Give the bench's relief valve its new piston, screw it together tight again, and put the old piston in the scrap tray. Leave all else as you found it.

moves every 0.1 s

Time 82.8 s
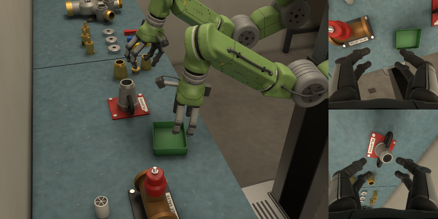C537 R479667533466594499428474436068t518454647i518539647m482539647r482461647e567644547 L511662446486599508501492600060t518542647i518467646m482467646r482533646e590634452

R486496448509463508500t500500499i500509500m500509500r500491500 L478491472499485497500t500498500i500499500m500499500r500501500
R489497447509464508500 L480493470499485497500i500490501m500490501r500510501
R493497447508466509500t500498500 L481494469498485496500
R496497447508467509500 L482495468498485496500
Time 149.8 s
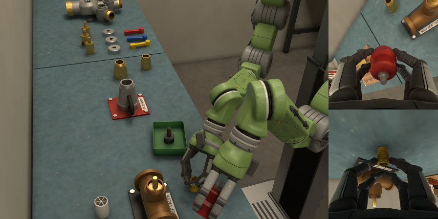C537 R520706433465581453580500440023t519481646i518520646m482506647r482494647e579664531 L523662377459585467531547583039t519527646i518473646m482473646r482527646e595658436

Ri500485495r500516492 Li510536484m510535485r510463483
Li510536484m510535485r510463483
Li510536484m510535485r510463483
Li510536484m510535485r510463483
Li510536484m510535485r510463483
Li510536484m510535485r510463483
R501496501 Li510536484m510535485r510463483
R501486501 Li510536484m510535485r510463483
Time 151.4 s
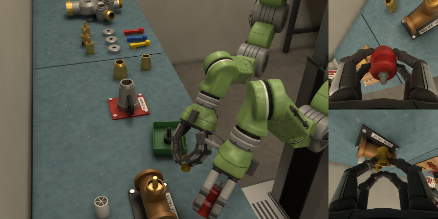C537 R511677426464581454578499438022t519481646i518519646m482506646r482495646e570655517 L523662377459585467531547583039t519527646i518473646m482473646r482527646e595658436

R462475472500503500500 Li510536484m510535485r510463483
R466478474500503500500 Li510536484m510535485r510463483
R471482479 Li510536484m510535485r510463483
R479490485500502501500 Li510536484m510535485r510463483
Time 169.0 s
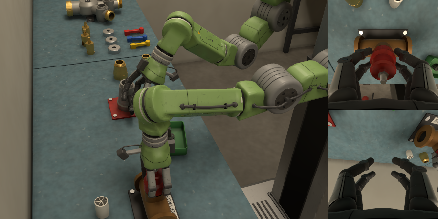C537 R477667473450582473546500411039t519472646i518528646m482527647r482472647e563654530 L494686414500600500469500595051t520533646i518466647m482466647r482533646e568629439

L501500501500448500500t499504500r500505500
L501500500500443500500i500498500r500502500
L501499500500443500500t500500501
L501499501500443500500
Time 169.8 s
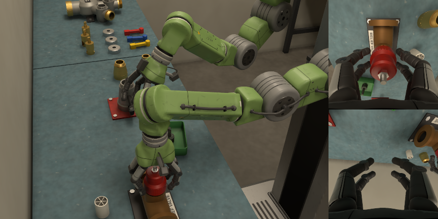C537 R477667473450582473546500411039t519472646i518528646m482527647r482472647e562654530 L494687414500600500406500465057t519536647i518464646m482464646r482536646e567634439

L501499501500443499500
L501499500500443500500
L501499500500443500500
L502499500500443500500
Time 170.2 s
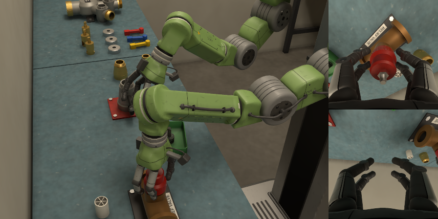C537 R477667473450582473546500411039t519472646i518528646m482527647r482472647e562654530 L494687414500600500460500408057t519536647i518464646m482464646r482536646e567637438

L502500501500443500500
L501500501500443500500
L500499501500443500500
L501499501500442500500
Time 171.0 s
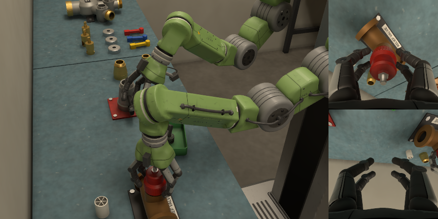C537 R477667473450582473546500411039t519472646i518528646m482527647r482472647e562654530 L494687414500600500594500465057t519536647i518464646m482464646r482536646e566643438

L501499501500443500500
L501499500500443500500
L501499501500443500500
L502499501500443500500
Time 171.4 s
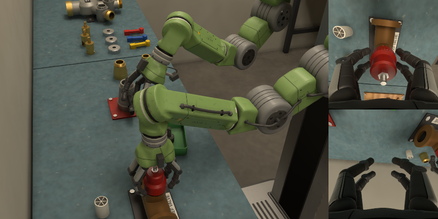C537 R477667473450582473546500411039t519472646i518528646m482527647r482472647e562654530 L494687414500600500590500544057t519536647i518464646m482464646r482536646e565644438

L501499501500445500500t500496500i500504500m500504500r500496500
L501499500500452500500t500495500i500505500m500505500r500495500
L501499500500464500500t500495500i500505500m500505500r500495500
L502499501500481500500t500494500i500505500m500505500r500495500
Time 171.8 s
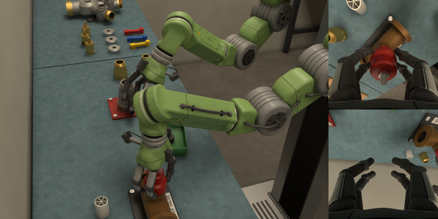C537 R477667473450582473546500411039t519472646i518528646m482527647r482472647e562654530 L494687414500600500552500585048t519532647i518468647m482468647r482532646e565645438

Lt500494500i500505500m500505500r500495500
L501499501t500499500i500501500m500505500r500495500
Lt500497499i500503499m500503499r500497499
Lt500486496i500519495m500519495r500482495
Lt500475491i500533488m500533488r500468488
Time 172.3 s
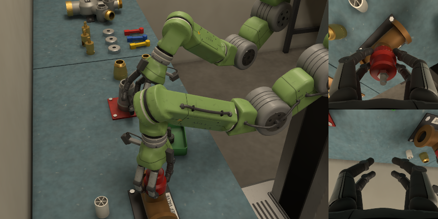C537 R477667473450582473546500411039t519472646i518528646m482527647r482472647e562654530 L494687414500600500547500588041t519528647i518471646m482471646r482528646e565645438

Lt499471488i500539483m500539482r500462483
Lm500538483
L501498501500506501500
L501498501500525501500t499473489i500537484r500464484
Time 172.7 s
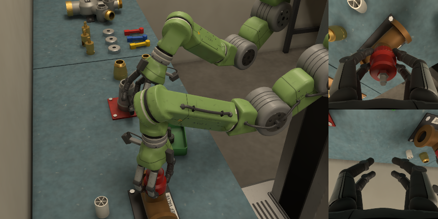C537 R477667473450582473546500411039t519472646i518528646m482527647r482472647e562654530 L494687414500600500553500585039t519527646i518472646m482472646r482527646e565645438

L501498500500544500500
L501498500500553500500
L501498500500555500500
L501498500500555500500
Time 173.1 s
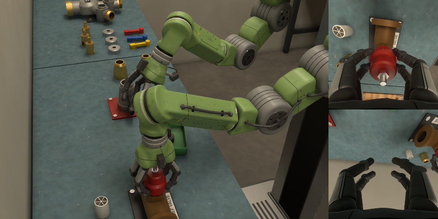C537 R477667473450582473546500411039t519472646i518528646m482527647r482472647e562654530 L494687414500600500593500536039t519527646i518472646m482472646r482527646e565644438

L501498500500555500500
L501498500500555500500
L501498500500554500500
L501498500500555500500
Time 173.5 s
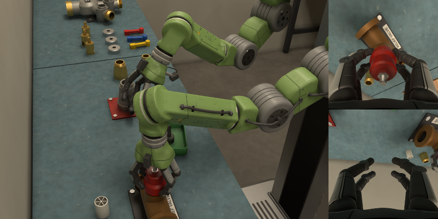C537 R477667473450582473546500411039t519472646i518528646m482527647r482472647e562654530 L494687414500600500588500452039t519527646i518472646m482472646r482527646e565643438

L501498500500555500500
L501498500500555500500
L501498500500554500500
L501498501500554500500
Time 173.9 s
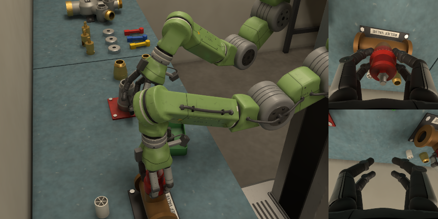C537 R477667473450582473546500411039t519472646i518528646m482527647r482472647e562654530 L494687414500600500538500408039t519527646i518472646m482472646r482527646e566641438

L501498501500555500500
L501498501500555500500
L501498501500555500500
L501498501500555500500
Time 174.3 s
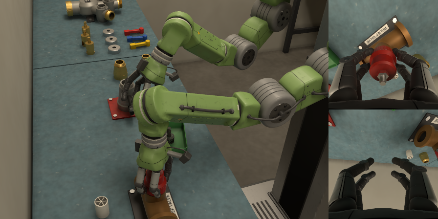C537 R477667473450582473546500411039t519472646i518528646m482527647r482472647e562654530 L494687414500600500454500411039t519527646i518472646m482472646r482527646e566639438

L501498501500554500500
L501498501500554500500
L501498501500555500500
L501498501500555500500
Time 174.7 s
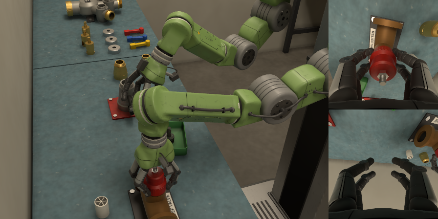C537 R477667473450582473546500411039t519472646i518528646m482527647r482472647e562654530 L494687414500600500405500468039t519527646i518472646m482472646r482527646e567637438

L501498501500555500500
L501498501500555501500
L501498501500548501500
L501498501500529500500
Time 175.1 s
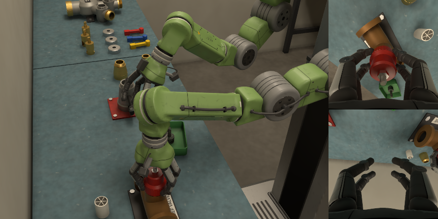C537 R477667473450582473546500411039t519472646i518528646m482527647r482472647e562654530 L494687414500600500407500537039t519527646i518472646m482472646r482527646e567634439

L501498501500511500500
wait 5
L501497501
hold
hold
L501497501500498500500t499482494i500526491m500526491r500475492
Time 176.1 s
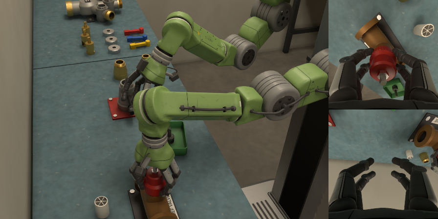C537 R477667473450582473546500411039t519472646i518528646m482527647r482472647e562654530 L494687414500600500409500541039t519527646i518472646m482472646r482527646e567634439

L502496501500497500500t500496499i500506499m500507499r500494499
Lt500501500i500499500m500499500r500501500
L502498501500498500500t500501500i500499500m500499500r500501500
L501498501500489500500t500501500i500499500m500499500r500501500
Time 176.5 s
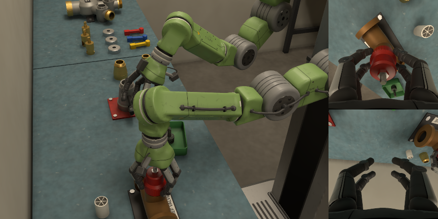C537 R477667473450582473546500411039t519472646i518528646m482527647r482472647e562654530 L494687414500600500408500538044t519529647i518469646m482470647r482530646e567634439

L501499501500478500500t500501500i500498500m500498500r500501500
L501499501500469500500t500506500i500494500m500494500r500506500
L502500501500465500500t499507500i500493500m500493500r500507500
L501500500500463500500i500496500m500496500r500505500
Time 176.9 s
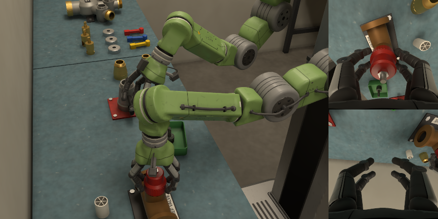C537 R477667473450582473546500411039t519472646i518528646m482527647r482472647e562654530 L494687414500600500400500500054t519535647i518465646m482465647r482534646e567635438

L501500500500463500500t499496500i500503500m500504500r500497500
L501499501500464499500t500495500i500505500m500505500
L501499501500467500500t500495500i500505500m500505500r500495500
L501499501500479500500t500495500i500505500m500505500r500495500
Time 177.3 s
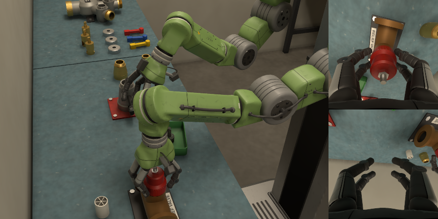C537 R477667473450582473546500411039t519472646i518528646m482527647r482472647e562654530 L494687414500600500412500452049t519532647i518467647m482468647r482532647e567637438

Lt500495500i500505500m500505500r500495500
Lt500500499i500505500m500505500r500499500
L502499501500500500500t500494498i500507498m500508498r500493498
Lt500483495i500522493m500523492r500478493
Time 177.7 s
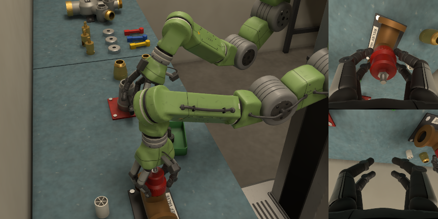C537 R477667473450582473546500411039t519472646i518528646m482527647r482472647e562654530 L494687414500600500416500445045t518531646i518470647m482471647r482530647e567637438

Lt500473491i500534486m500535485r500464485
Lt500471489i500537484m500538483r500461483
hold
L502498500500502500500
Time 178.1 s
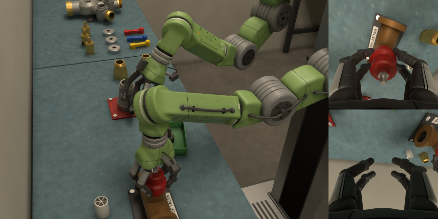C537 R477667473450582473546500411039t519472646i518528646m482527647r482472647e562654530 L494687414500600500416500445040t520528646i518472646m482473646r482528646e567638438

L502498500500515500500t499473490
L502498500500529500500
L502498500500537500500
L502498500500537500500
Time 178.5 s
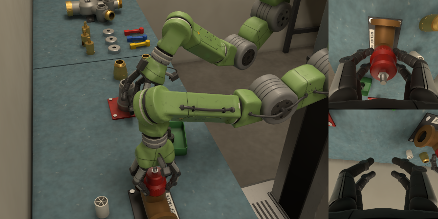C537 R477667473450582473546500411039t519472646i518528646m482527647r482472647e562654530 L494687414500600500403500475040t520528646i518472646m482473646r482528646e567636438

L501498500500531500500
L501498500500524501500
L502498500500519501500
L502498500500518500500
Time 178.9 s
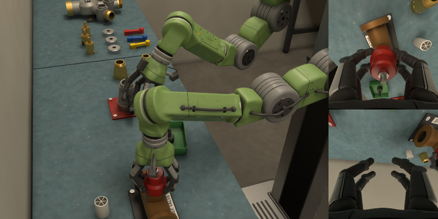C537 R477667473450582473546500411039t519472646i518528646m482527647r482472647e562654530 L494687414500600500401500511040t520528646i518472646m482473646r482528646e567635438

L501499500500518500500
L501499500500518500500
L502498500500518500500
L501499500500517500500
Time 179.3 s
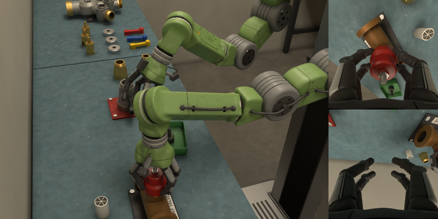C537 R477667473450582473546500411039t519472646i518528646m482527647r482472647e562654530 L494687414500600500407500536040t520528646i518472646m482473646r482528646e567634438

L501499500500517501500
L501498500500518501500
L501499500500518500500
L501499500500518500500
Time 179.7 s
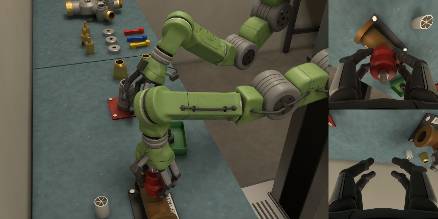C537 R477667473450582473546500411039t519472646i518528646m482527647r482472647e562654530 L494687414500600500418500558040t520528646i518472646m482473646r482528646e567633438

L501499500500517500500
L501499500500517500500
L501499501500518500500
L501499501500518501500
